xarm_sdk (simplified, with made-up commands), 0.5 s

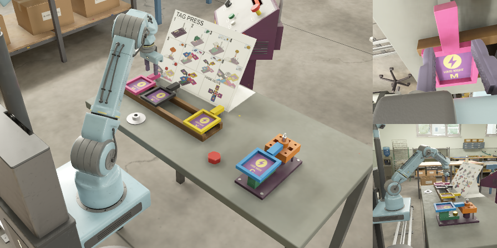R 566 324 76, 0 -1 -100, 0 -100 1, 41. Base. Camera -394 -836 952, 56 55 -62, 70 -72 0
arm.set_servo_cartesian([566.1, 323.7, 75.9, 179.6, -0.1, -0.1])
arm.set_gripper_position(489)
base.move(0.0, 0.0, 0.0)

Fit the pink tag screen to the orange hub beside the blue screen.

arm.set_servo_cartesian([566.1, 321.2, 63.2, 179.9, 0.0, 0.2])
base.move(0.0, -0.1, 0.0)
